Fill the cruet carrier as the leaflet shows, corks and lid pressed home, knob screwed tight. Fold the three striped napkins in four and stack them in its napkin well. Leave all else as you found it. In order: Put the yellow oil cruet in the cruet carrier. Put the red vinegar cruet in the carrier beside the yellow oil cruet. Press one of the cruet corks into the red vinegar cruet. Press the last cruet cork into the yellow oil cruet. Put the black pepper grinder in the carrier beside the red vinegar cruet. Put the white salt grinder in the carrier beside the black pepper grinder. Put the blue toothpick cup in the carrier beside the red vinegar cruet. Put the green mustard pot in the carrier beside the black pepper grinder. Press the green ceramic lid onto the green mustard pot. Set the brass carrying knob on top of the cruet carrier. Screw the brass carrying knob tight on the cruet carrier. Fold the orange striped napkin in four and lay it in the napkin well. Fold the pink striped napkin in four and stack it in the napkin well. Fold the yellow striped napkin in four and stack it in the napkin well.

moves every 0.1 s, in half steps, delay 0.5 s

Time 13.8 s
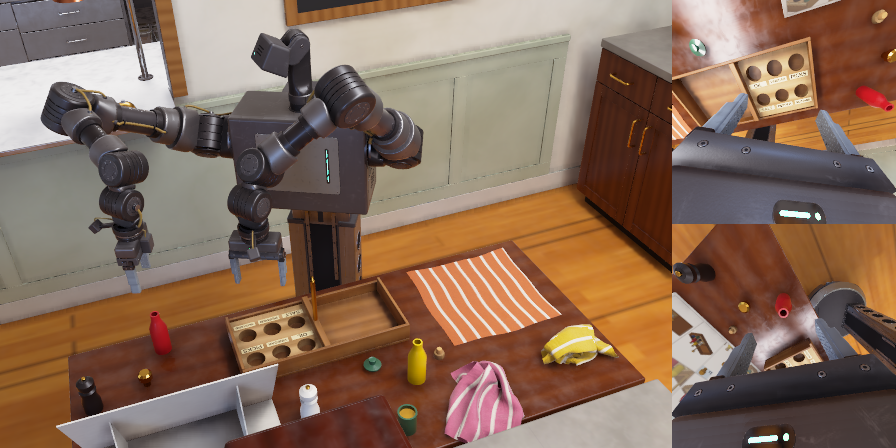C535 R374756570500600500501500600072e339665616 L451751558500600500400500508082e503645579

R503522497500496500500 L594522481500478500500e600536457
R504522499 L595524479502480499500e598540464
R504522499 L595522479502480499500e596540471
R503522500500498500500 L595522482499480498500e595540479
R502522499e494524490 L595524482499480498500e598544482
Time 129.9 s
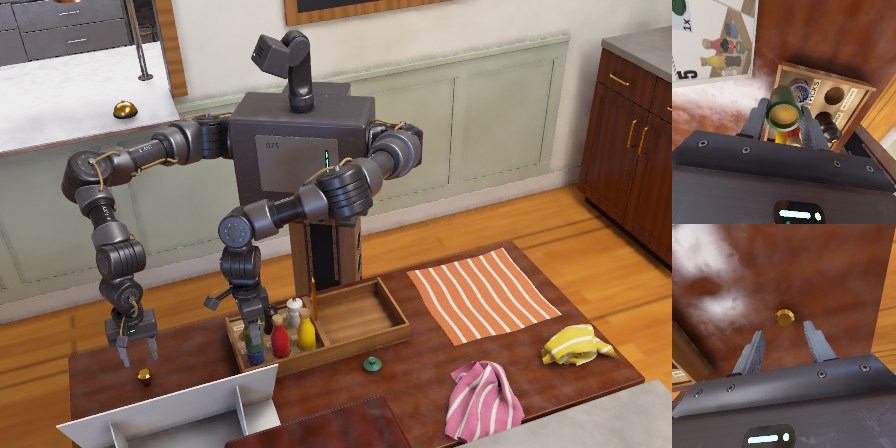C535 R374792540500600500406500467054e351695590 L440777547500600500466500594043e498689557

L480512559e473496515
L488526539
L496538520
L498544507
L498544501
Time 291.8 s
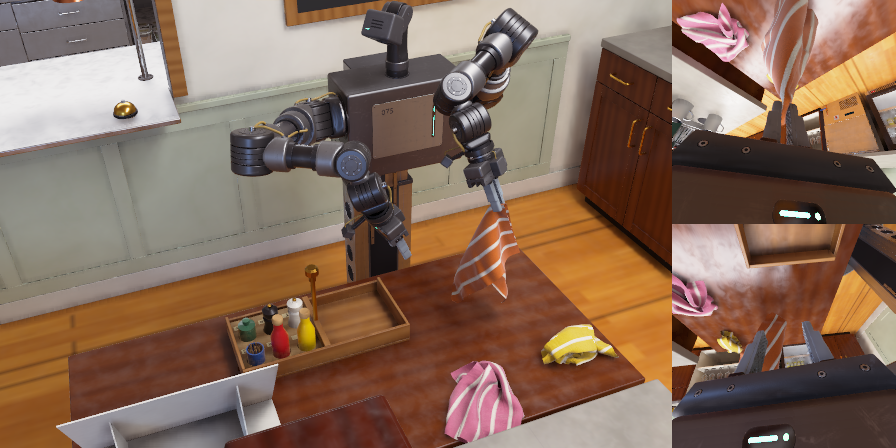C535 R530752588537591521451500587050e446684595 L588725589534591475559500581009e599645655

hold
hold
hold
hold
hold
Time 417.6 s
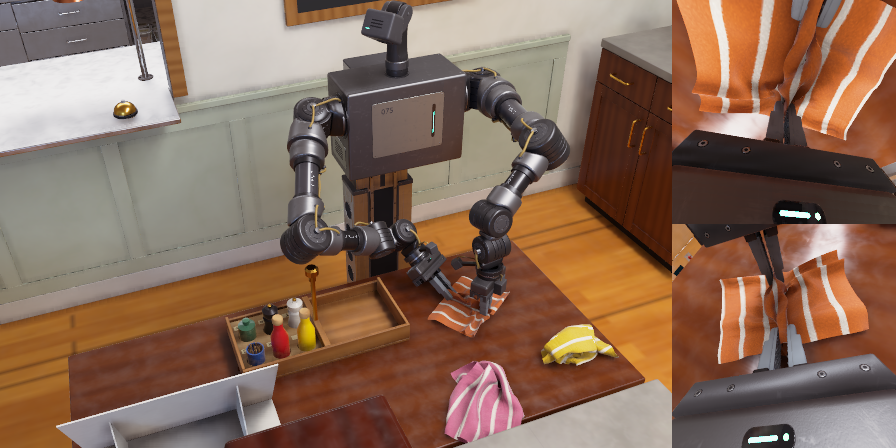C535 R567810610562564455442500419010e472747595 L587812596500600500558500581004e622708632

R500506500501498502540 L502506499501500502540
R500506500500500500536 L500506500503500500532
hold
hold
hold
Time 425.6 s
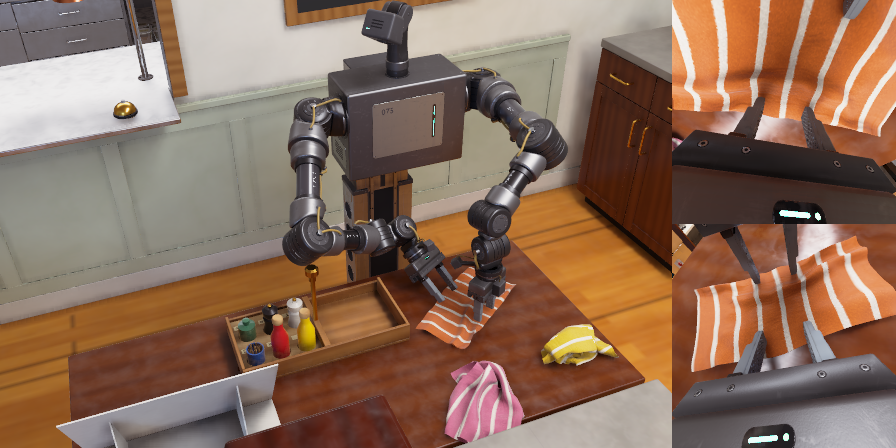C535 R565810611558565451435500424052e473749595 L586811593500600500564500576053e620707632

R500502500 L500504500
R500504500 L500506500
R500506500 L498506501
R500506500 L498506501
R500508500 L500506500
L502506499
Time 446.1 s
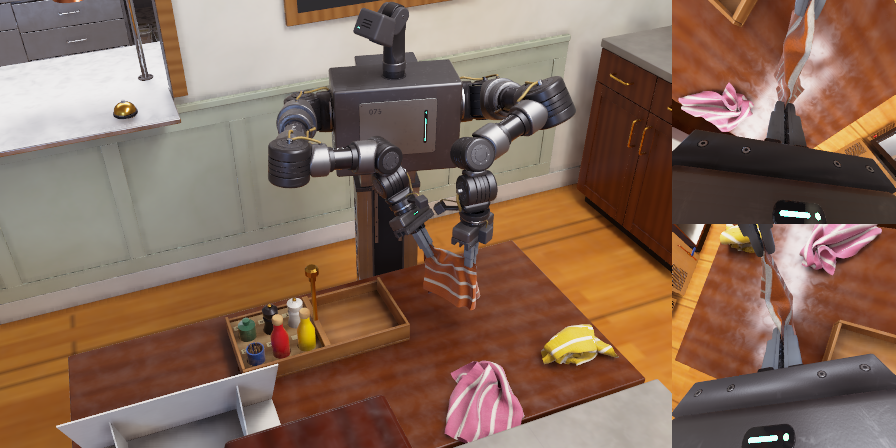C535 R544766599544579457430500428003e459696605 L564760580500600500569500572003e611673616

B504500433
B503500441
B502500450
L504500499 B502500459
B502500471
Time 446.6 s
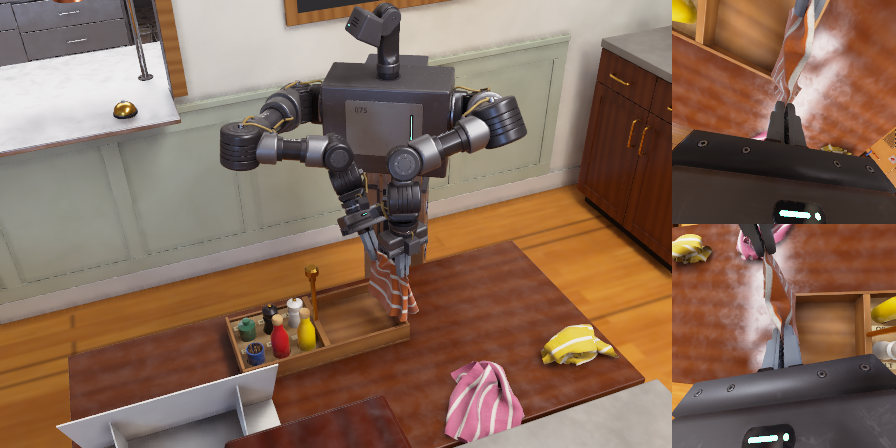C535 R509766598530579447413500451003e430696628 L523760575500600500587500549003e578673596

B501500483
R504500499 L504500499
hold
hold
hold
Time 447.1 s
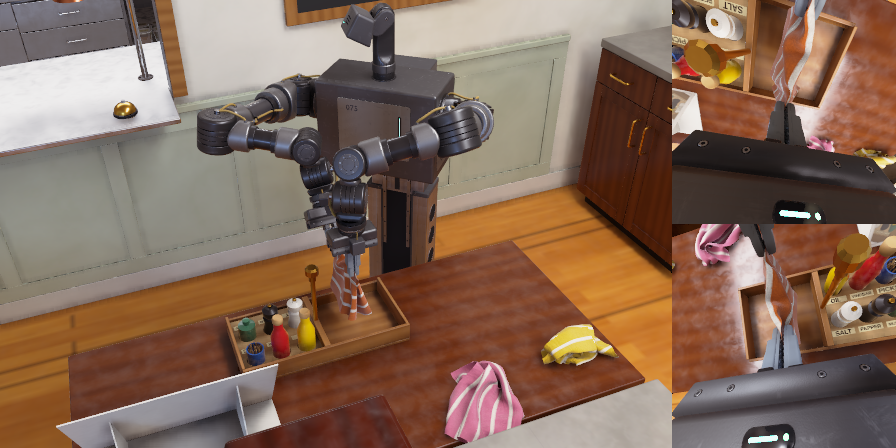C535 R489766603521579442406500466003e416696646 L498760577500600500594500533003e557673588

hold
hold
hold
hold
hold
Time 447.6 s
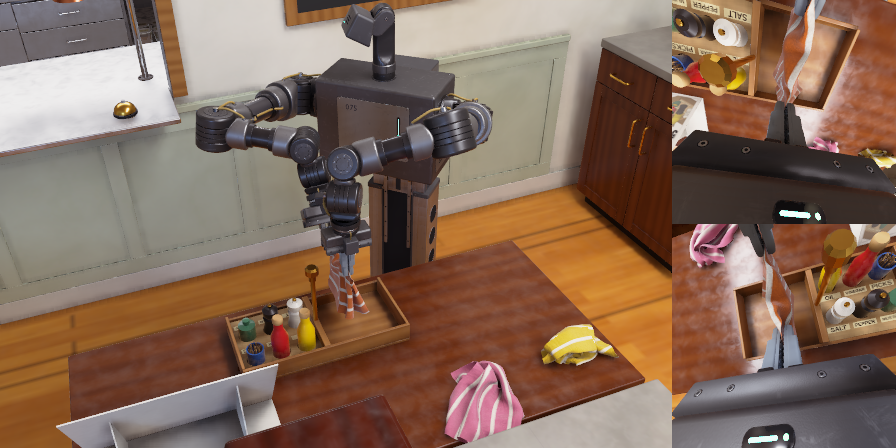C535 R489766603520579442405500467003e415696647 L497760577500600500595500532003e556673588

hold
hold
hold
hold
hold
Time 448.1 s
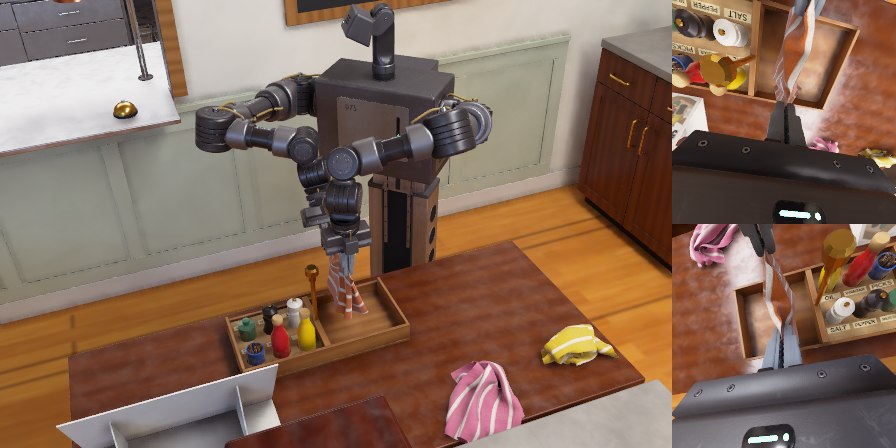C535 R488766603520579442405500467003e415696647 L497760577500600500595500532003e556673588

hold
hold
hold
hold
hold
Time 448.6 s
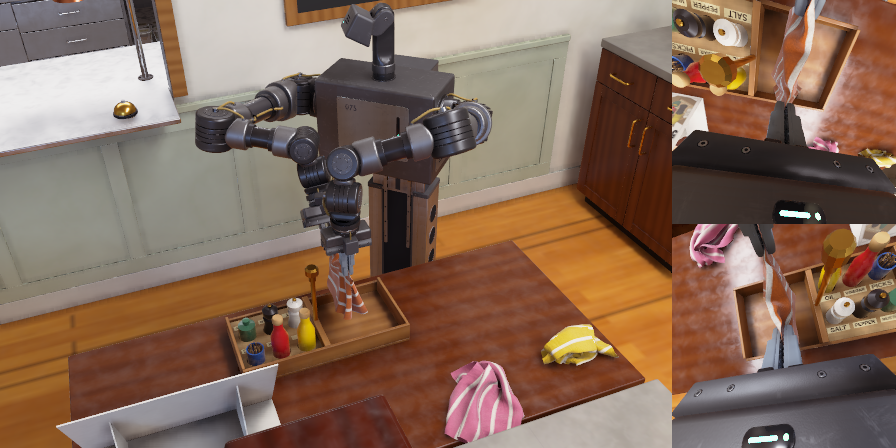C535 R488766603520579442405500467003e415696647 L497760577500600500595500532003e556673588

hold
hold
hold
hold
R499502496500500503500 L499502496500500503500
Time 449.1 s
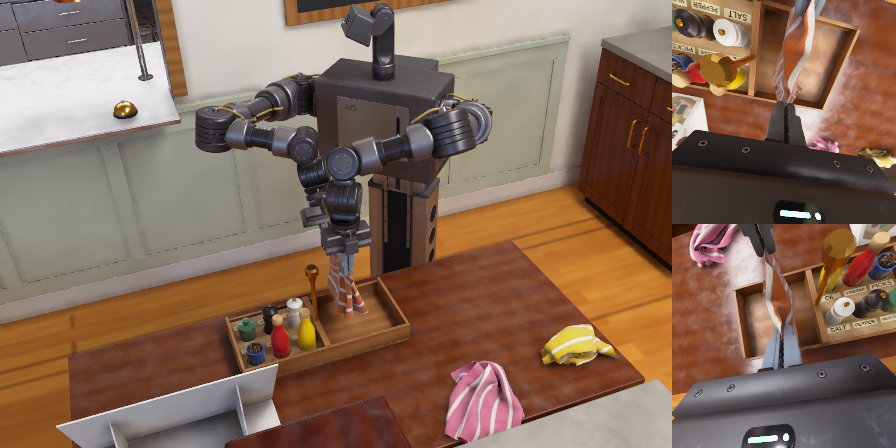C535 R488766603520579442405500467003e415696647 L497760577500600500595500532003e556673588

R495504491498500507500 L496506493498500507500
R492508481495500512500 L493512482495500512500
R488512473493500519500 L492516475491498518500
R485516470493500522500 L489518472493498522500
R485518470491500523500 L488522471492498525500
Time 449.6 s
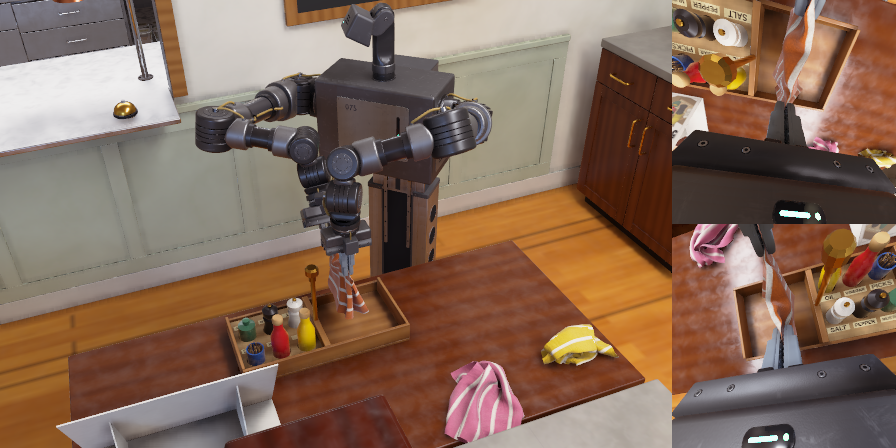C535 R488766603520579442405500467003e416696647 L497760577500600500595500532003e556673588

R484520475491500523500e543486482 L488524476491500523500
R482524479489500525500e548476483 L486528483489500525500
R481526487489500525500e551476483 L484528490491500523500
R482528491491500523500e551484483 L486528493491500523500
R485522495494500518500e542482488 L489522496494500518500
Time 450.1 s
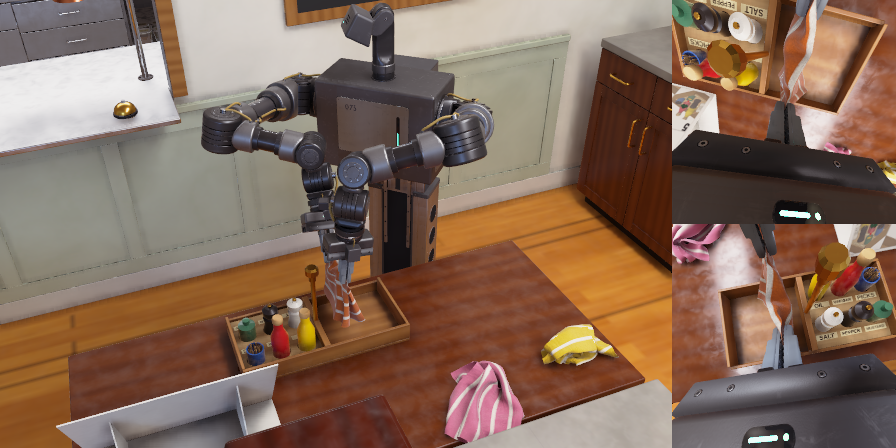C535 R485769597509578438407485467003e422695643 L495764572485599495593516533003e564678584

R489516496498500513500e535486491 L493516498495500512500
R494508500498500507500e520490496 L496506498498500507500
hold
hold
hold
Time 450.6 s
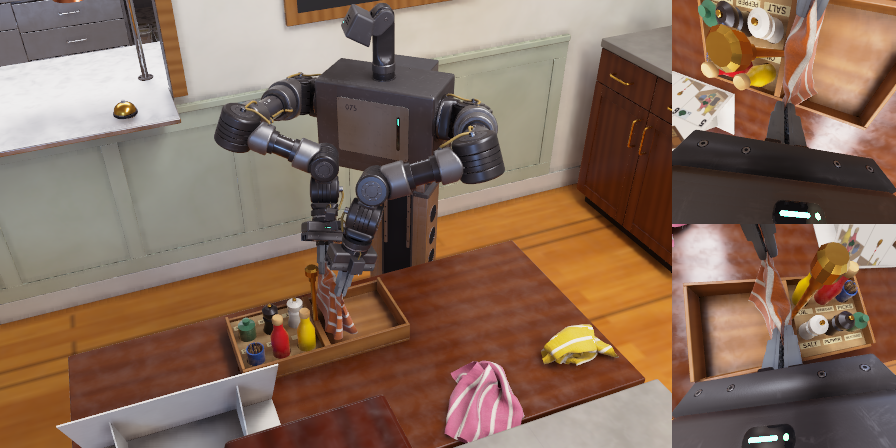C535 R481775593495574433412465469003e433691639 L492771569468594488589534531003e572686580

hold
hold
hold
hold
hold
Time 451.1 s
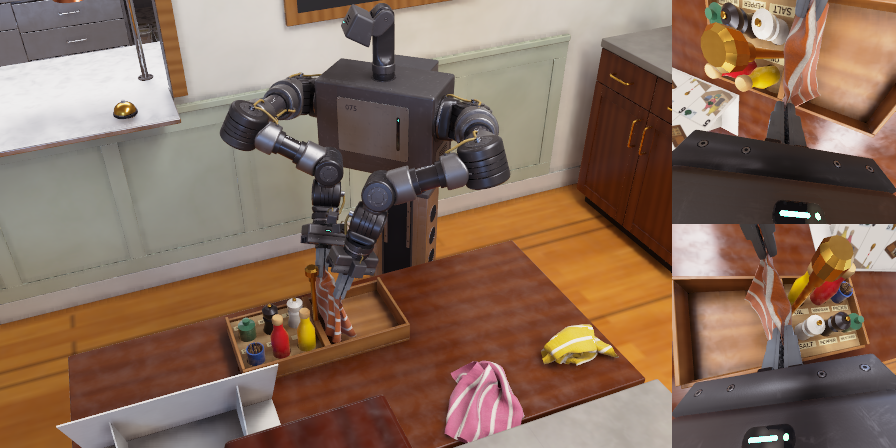C535 R481776593493573432413462469003e436690639 L491772569465593488587537531003e574687579

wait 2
R497502500 L498504501
R496508501 L496506501
R494514502 L497510503
R495518504 L501512504
R504518505 L512514508
R516516507 L521514509
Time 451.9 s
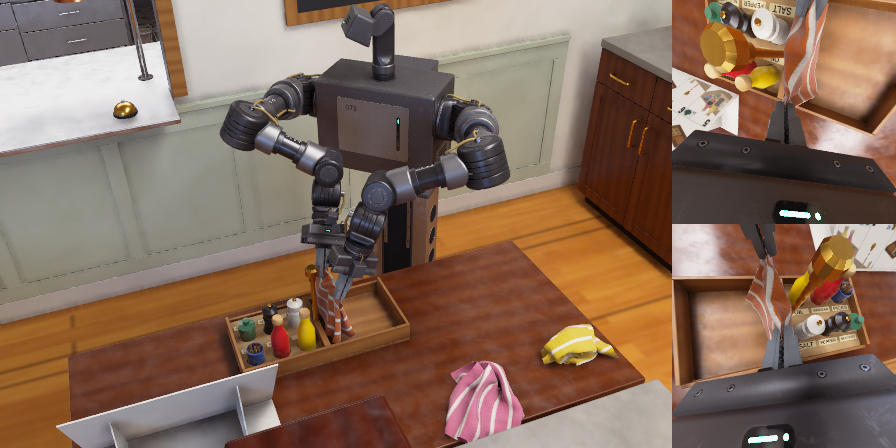C535 R480776593493573432413462469003e435690639 L491772569465593488587537531003e574687579

R526514509 L526512509
R529512509 L529512509
R529512509 L529514509
R529514509502500499500 L526516509500500497500
R529514509 L526516509
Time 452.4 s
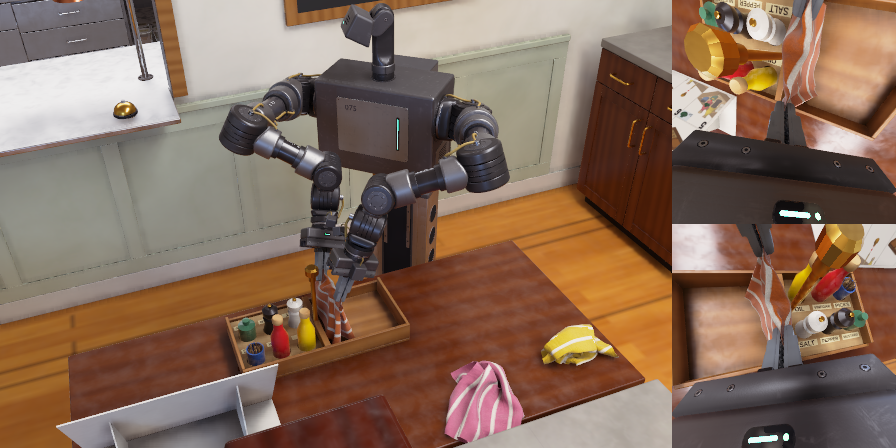C535 R481780594493573432413463469003e436693638 L492775570465593488587537531003e575689579

R529514509503502497500 L525516508502500496500
R529514509503502497500 L526516509
R529514509503500497500 L525516508502500496500
R521510506 L520512504
R512506505502500499500 L513508502
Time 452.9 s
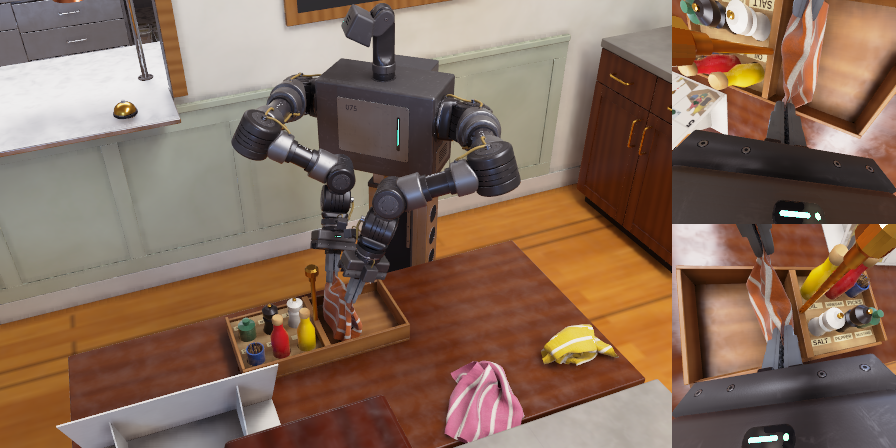C535 R488783596493574433413463469003e444696635 L499778572466593488588536531003e580691578

R505504503
hold
R500500500
hold
hold
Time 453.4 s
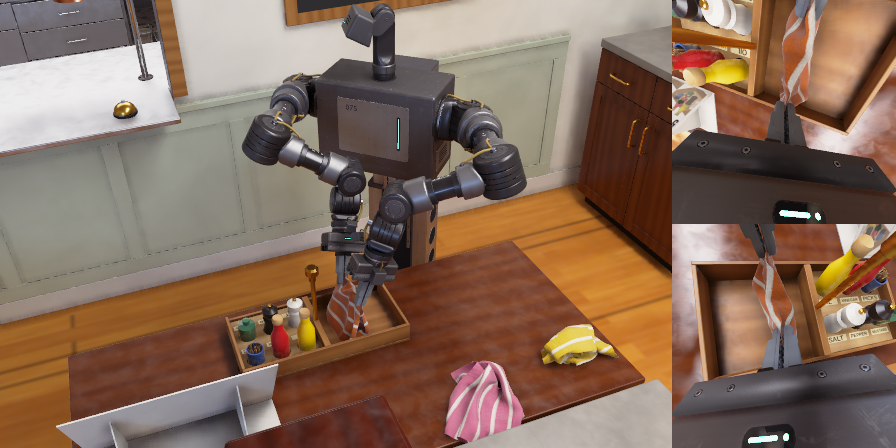C535 R493786598494575434412465468003e449698634 L504782573468594489589534532003e583693578

hold
hold
hold
R501502502 L501502502
R501506502 L501506502e500496500
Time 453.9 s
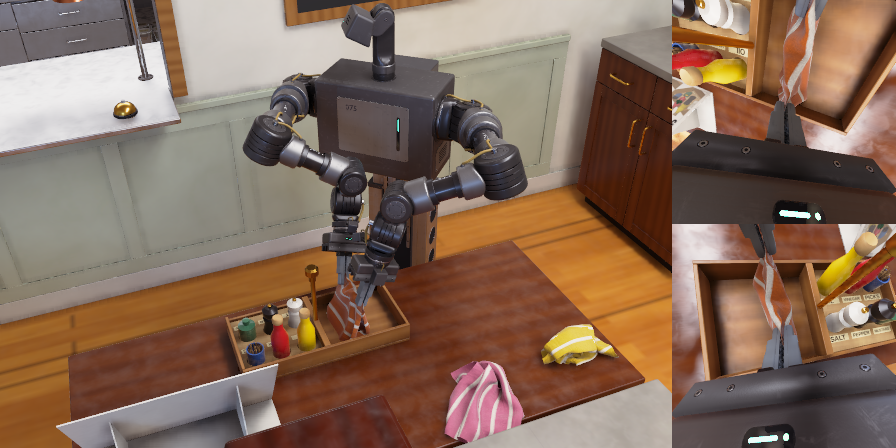C535 R494787598494575434412466469003e449698634 L504782573468594489589534532003e583693578

R504512502 L503514503
R505518503 L505518503
R507522505503502500500 L507522505
R507522505 L508522504
R507520502 L505524503
R505522503 L505524503
R505522503501500502500 L504522502
R505522503 L505522503
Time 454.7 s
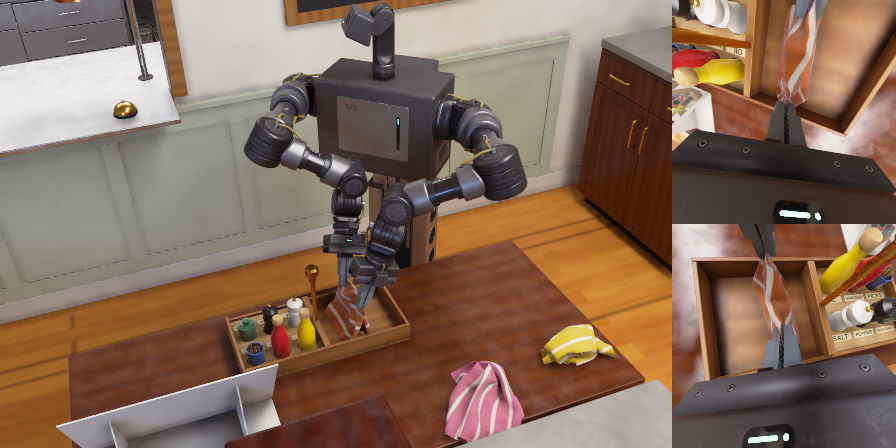C535 R494789598494575434412466469003e451701633 L505784574468594489589534531003e583694578

R505522503 L505522503
R505522503503500500500 L505522503
R504516502 L503516500
R503510500 L503512500
hold
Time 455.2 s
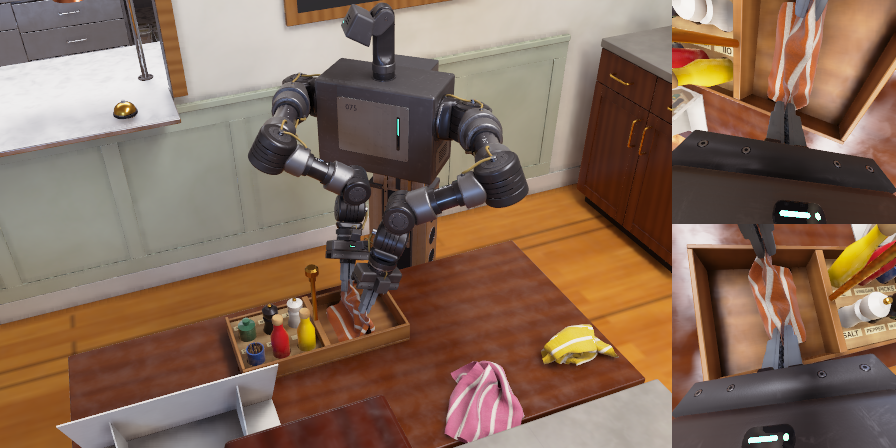C535 R496794599493576436411466469003e453705633 L506790574468594489589534532003e584698577

hold
hold
hold
R501502502 L501500502
R505504503 L505504503
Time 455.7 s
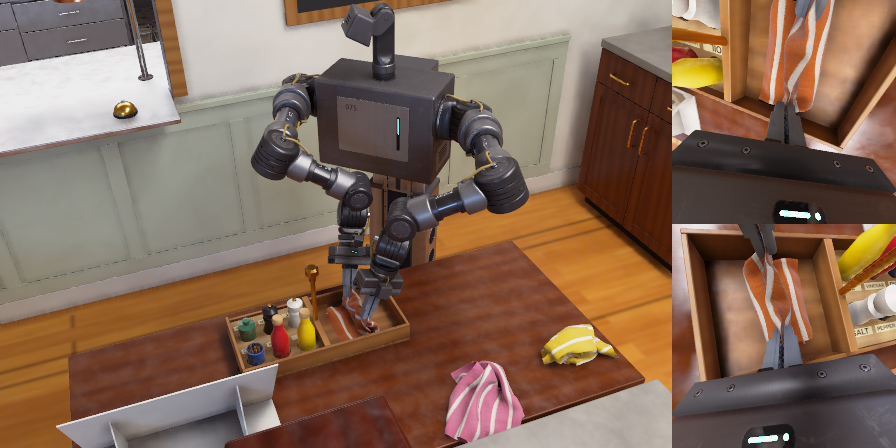C535 R497798599493577437412466468003e454708632 L507794575468594489589534532003e584701577

R512508505502502499500 L514508507500500497500
R519510507 L521510509
R523512509503502497500 L523512509502500496500
R523512509503500497500 L525512508
R523512509503500497500 L526514509502500496500
R523514509503500495500 L526514509503500495500
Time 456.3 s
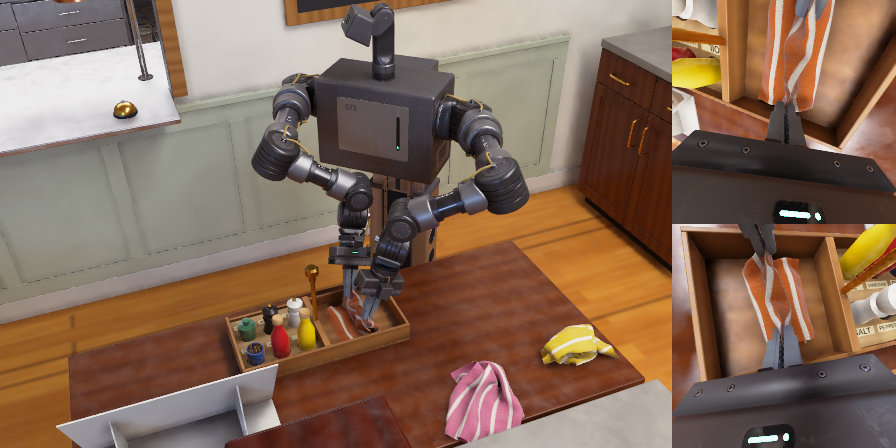C535 R498799600493577437411466468003e455709632 L508795575468594489589534532003e585701577

R525516511504500492500 L525516511504500492500
R523516509505500490500 L525514511502500490500
R522516507507500489500 L525516511504500489500
R521514509507500489500 L523514509504500489500e487494500
R516512507504500492500 L516512507504500492500
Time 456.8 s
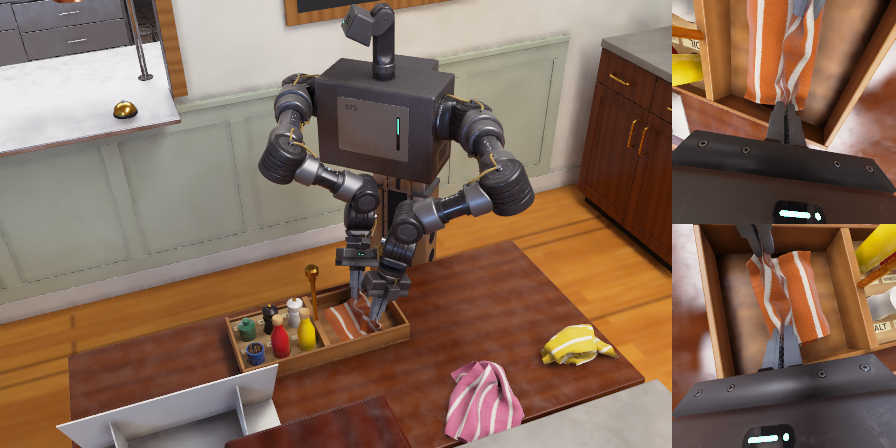C535 R503802602494579439411469468003e459712632 L514798577471595490590531532003e588703577

R511508504503500495500 L511506504502500493500
R505504503 L507502502
hold
hold
R500500500
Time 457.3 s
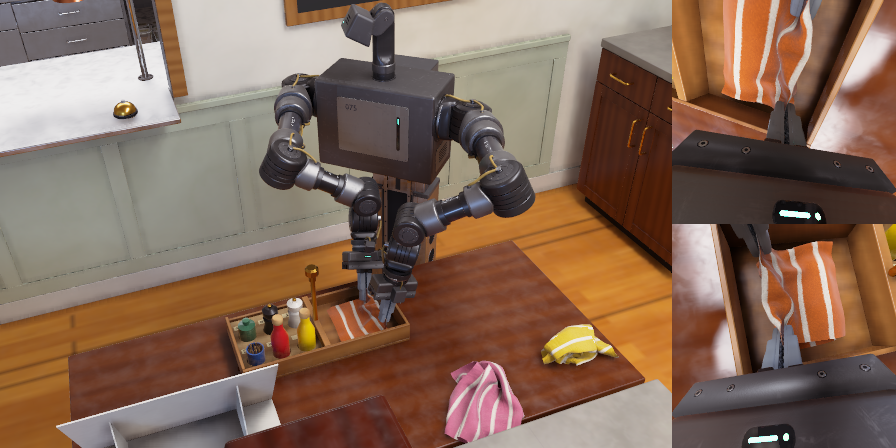C535 R509806604501582442408477467003e458716632 L520802579479597492592523533003e587702577

Re502494499
hold
hold
hold
hold
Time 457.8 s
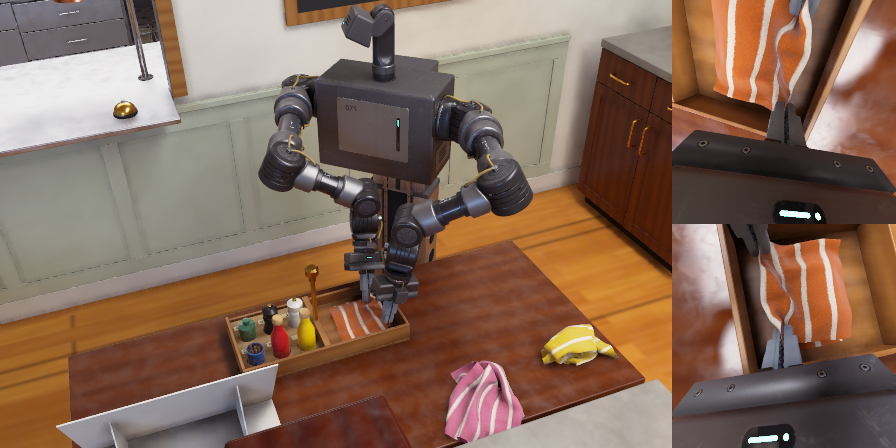C535 R510806604502582443408479467003e457716632 L521802580481598493592520533003e586702577

hold
R500500500500500500515 L500500500500500500515
hold
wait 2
L498498501
R500494500 L498494501
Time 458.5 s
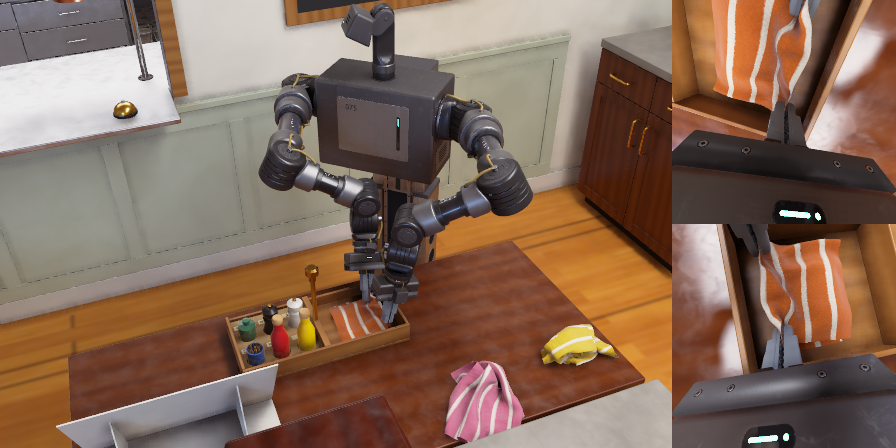C535 R510806604502582443408479467003e458716632 L521802580481598493592520533003e586702577

R501488502500500497500 L501490502
R501478502502500496500 L501482502502500496500
R501472502502502493500 L501474502502500493500
R501464502504500492500 L500466500504500492500
R500464503504500492500 L500464500504500492500
R496462501504500492500 L493466498501500492500
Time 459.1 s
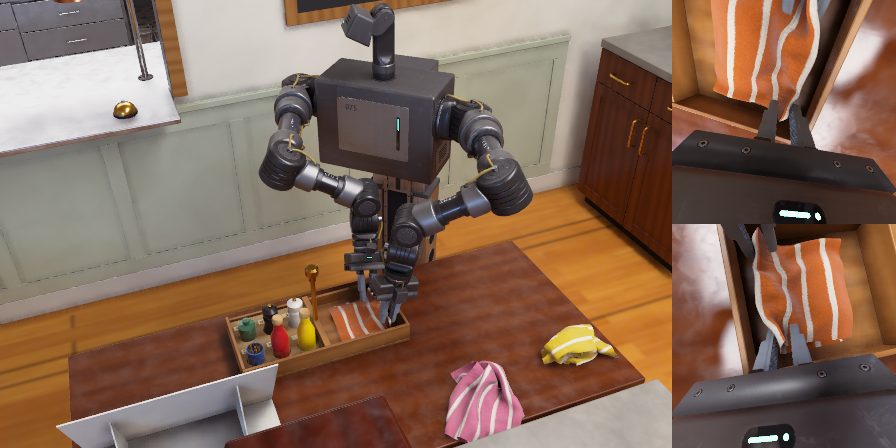C535 R510806604502582443408479467018e457715632 L521802580481598493592520533018e586701577

R493466501506500492500 L489470496499500490500
R486466499506500492500 L482472494498500488500
R482468500506500492500 L478472493500500487500
R479468500506500492500 L475474492497500487500
R477468501508500491500 L477474491497500487500
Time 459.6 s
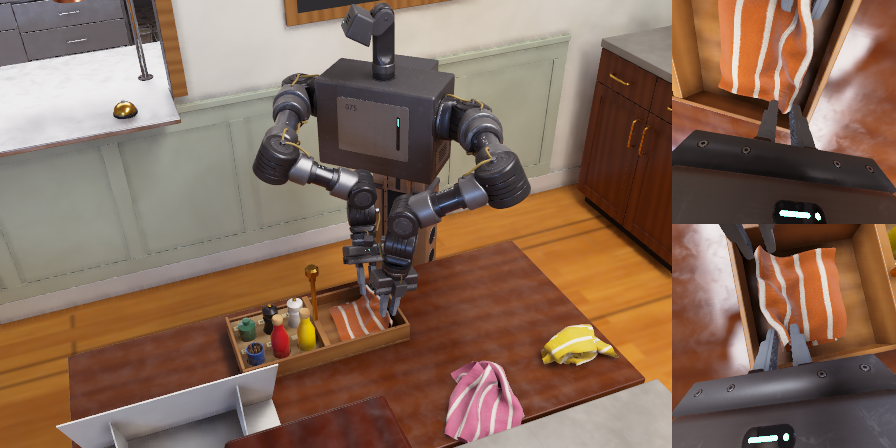C535 R510799604507583445407485467018e452709633 L521795580486599495593515533018e583695577

R482468500508500491500 L478476493498500488500
R482472500506500492500 L479476491498500488500
R487478500506500495500 L484482493498500491500
R490486501 L489488496
R496492498502500499500
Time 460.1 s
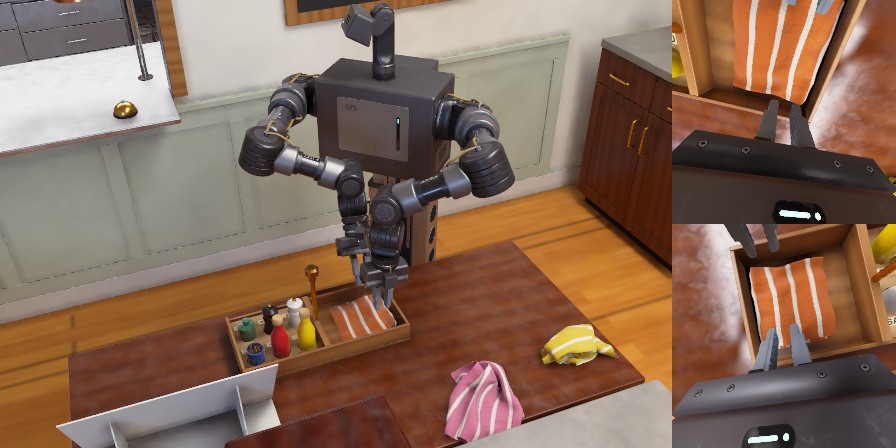C535 R506791604512585449406493467018e441704635 L517788578496600493594506533018e572690579

hold
hold
hold
R498500501
hold
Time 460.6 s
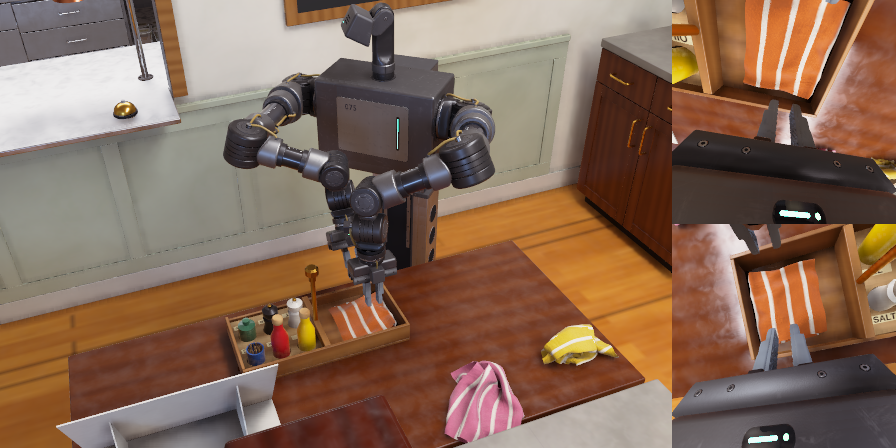C535 R503785604516587453406500467018e435701637 L512784577503600492594500533018e565687581

hold
hold
hold
B500500506
B500500516
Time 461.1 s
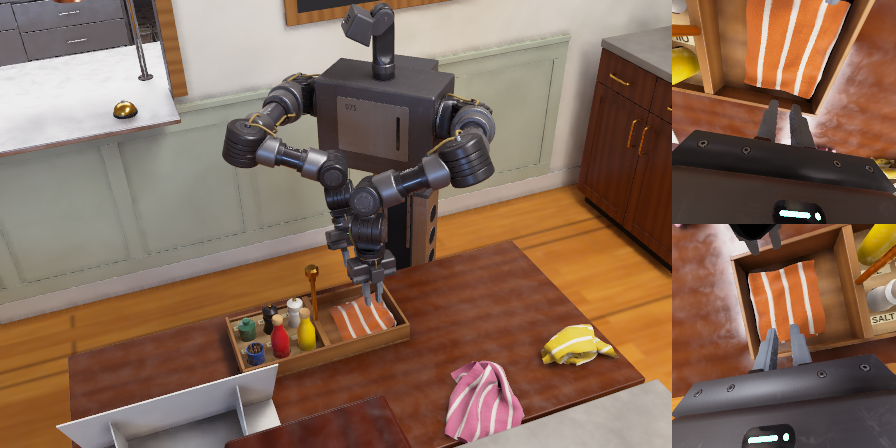C535 R503785604517587453406500467018e434701637 L513784577503600492594500533018e565687581

B499500529
R506500500 L504500499 B499500540
B498500550
B498500559
L503500500 B498500567
L501498502499498498500 B499500573
R503500500 L503500500 B498500577
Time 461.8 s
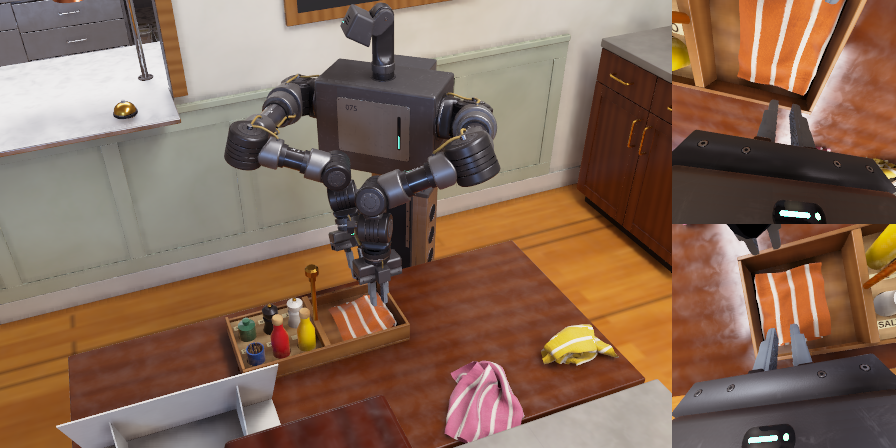C535 R508785603519587454408500461018e440701631 L520784576503600492592500538018e575687584

B498500580
B498500581
R501498502 B498500580
B497500577
L498498501 B498500572
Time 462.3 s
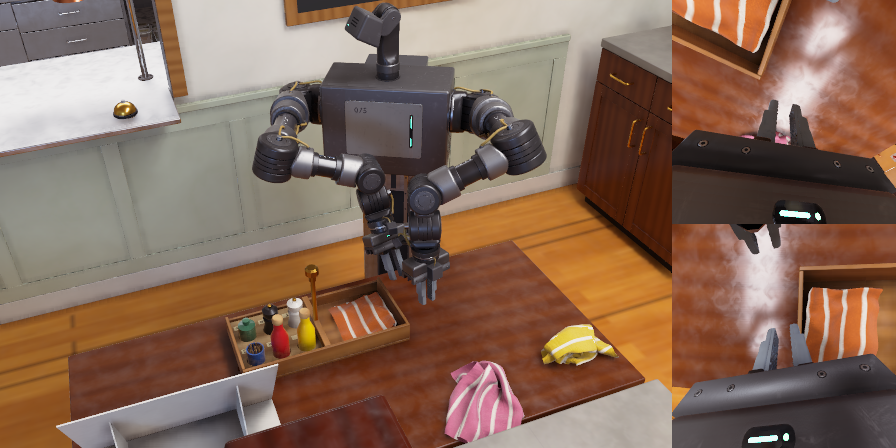C535 R536785602529587460419500441018e464701612 L554784578505600493580500559018e605686600

B498500566
B499500559
R497500500 B499500549
L497500500 B499500540
R496500498 L496500498 B499500528
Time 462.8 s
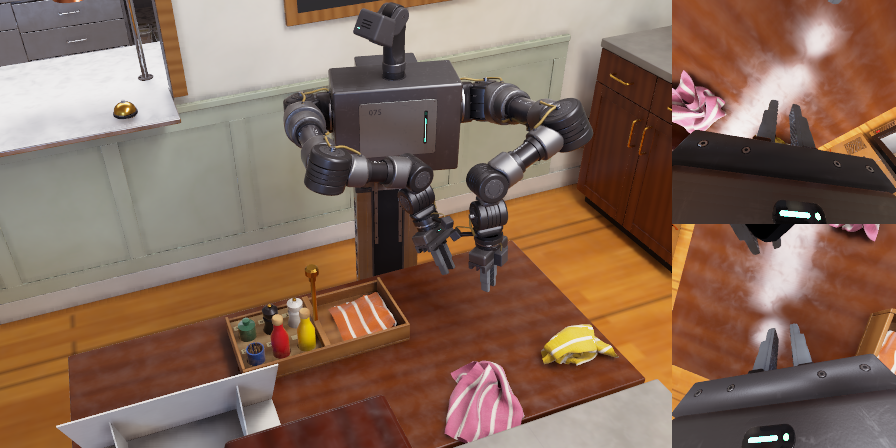C535 R569785609540587470440500420018e497701599 L593784592507600495560500580018e635687626

L496500498500502500500 B499500516
R496498498 L496498498
hold
hold
hold
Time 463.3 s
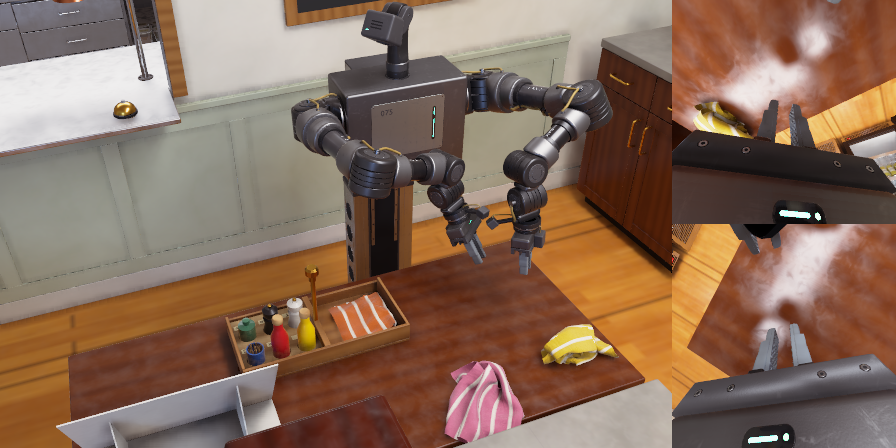C535 R588785619545587478456500410018e517701595 L615784606508600496544500590018e649686646

hold
R499500498500506500516
R496500493501512502500
R493500485504522502500
R489500478505530503500
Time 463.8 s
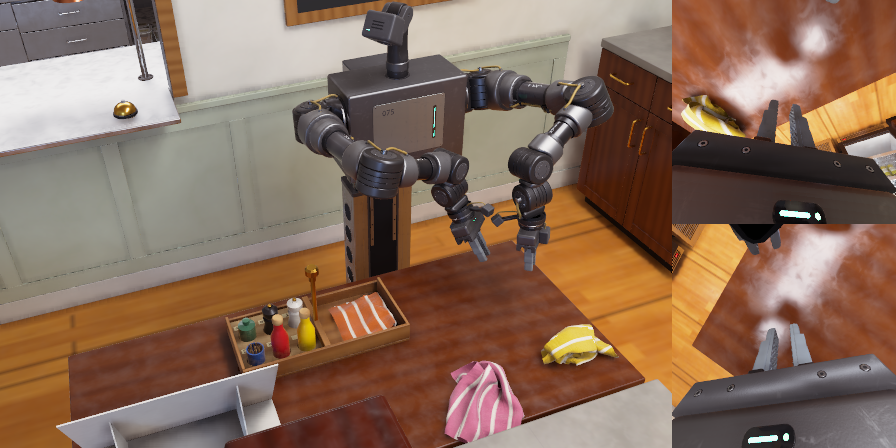C535 R589785620545587478457500410018e518701595 L616784607508600496543500590018e650686647

R485500476508538504500
R485500476508540504500
R485500476508542504500e515478511
R485500473507542505500e520464517
R485498473508542506500e520468517
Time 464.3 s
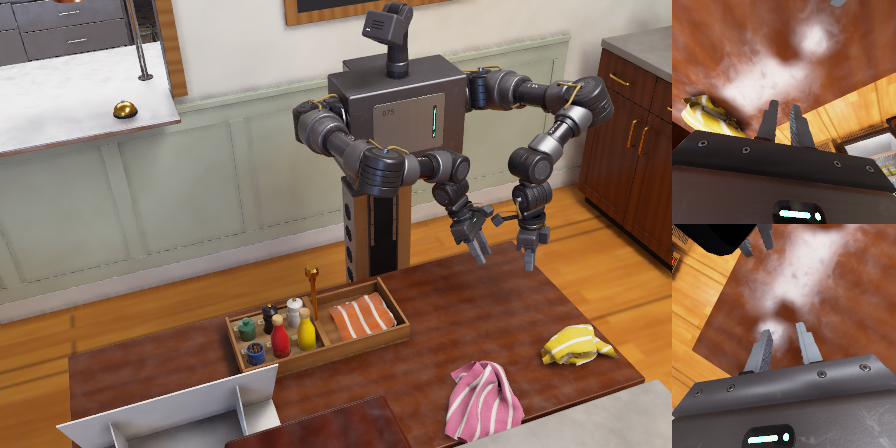C535 R588785618542587476448501414034e519700596 L616784607508600496543500590018e649686647

R484500475508542506500e512478511
R485500476508542504500e514474514
R484500475508542504500e516476515
R485498476508542504500e513484512
R483500477507540505500e509494508
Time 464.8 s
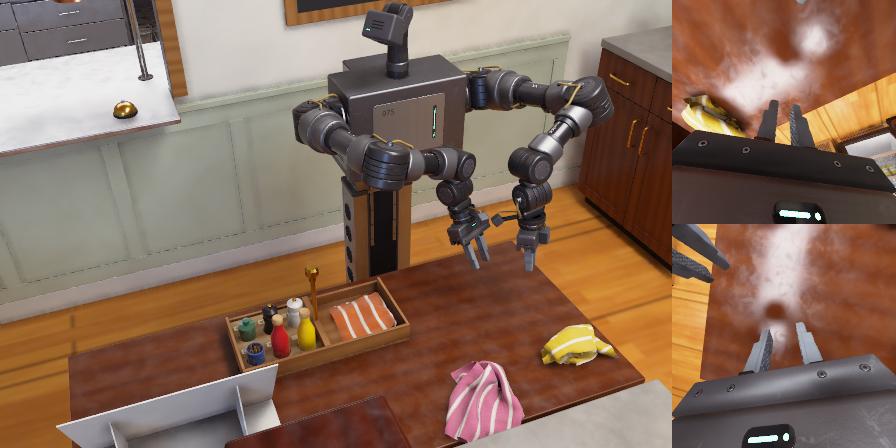C535 R585785612530590469423504436034e523695598 L616784607508600496543500590018e649687647

R483500477507540505500e509484511
R485498476508540504500e510480512
R485498476508542504500
R485500479508542504500
R485502479508542504500e504504502
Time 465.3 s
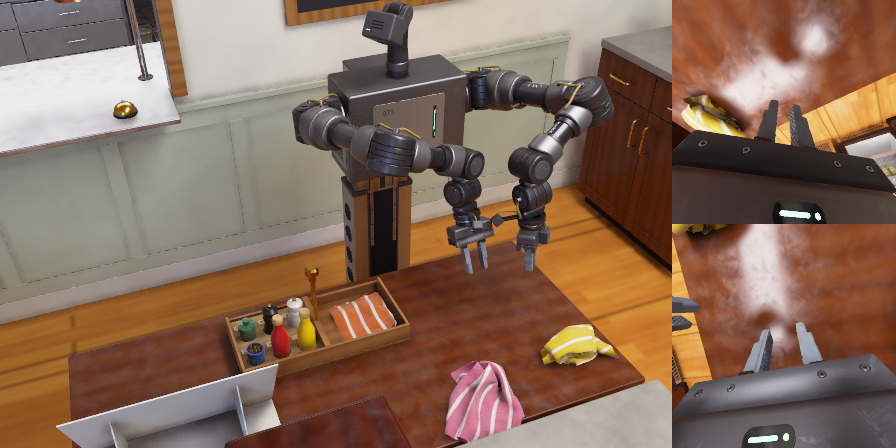C535 R581785606516593468406504467034e525691601 L616784607508600496543500590018e649686647

R483500477508542504500e505490506
R485500476507540502500e501488504
R488498476507540499500
R488500476506540495500
R486500475506540492500
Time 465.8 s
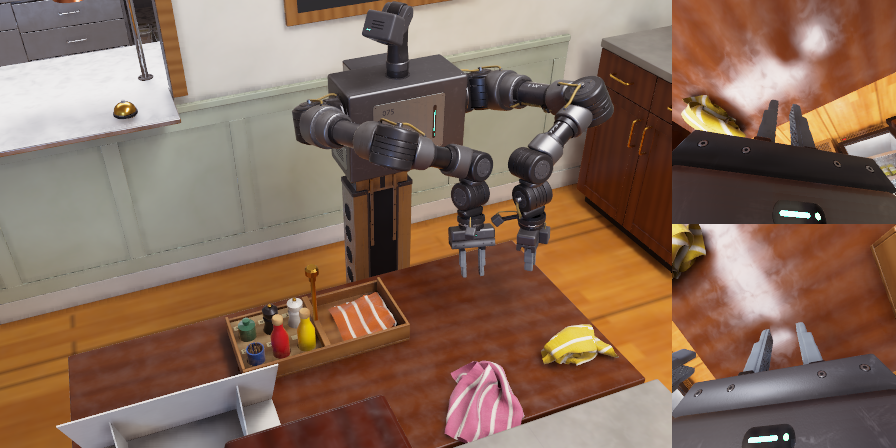C535 R577785601502596471400503501034e527689602 L616784607508600496543500590018e649686647

R485502473506542492500e474506482
R487502472506542492500e481494490
R489502475506540492500e482494491
R489500475506540492500e478502487
R489500475506540492500e476510484
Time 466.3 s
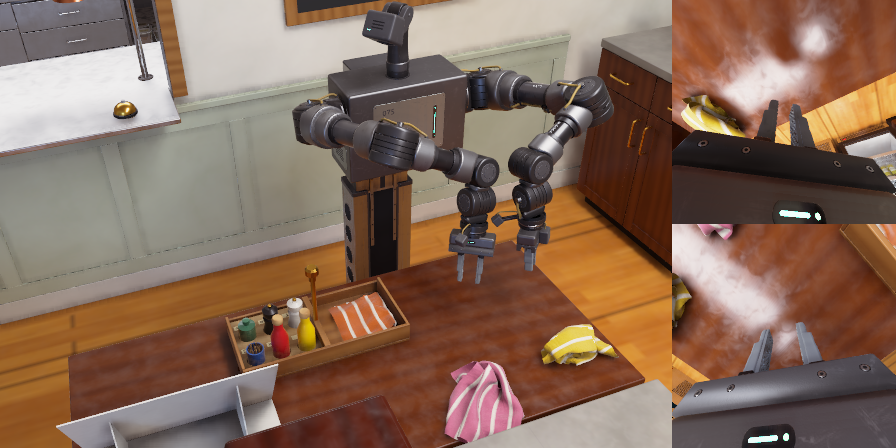C535 R574785595494597478406502535034e525689601 L616784607508600496543500590018e649686647

R488502473506542492500
R488502473506542492500
R489502475508540494500
R489500475506540492500
R489502475506540492500
